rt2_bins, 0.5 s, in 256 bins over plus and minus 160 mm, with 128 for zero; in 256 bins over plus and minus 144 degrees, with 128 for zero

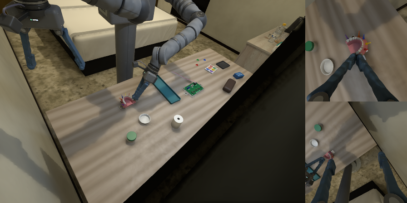R 442 -503 306, 0 0 -100, -43 -90 0, 124. L 487 -219 45, 6 -54 -84, -80 48 -36, 1. Camera 896 -529 609, -45 49 -75, 60 79 16

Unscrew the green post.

0 128 128 128 128 128 128 0 128 128 128 137 153 174 255
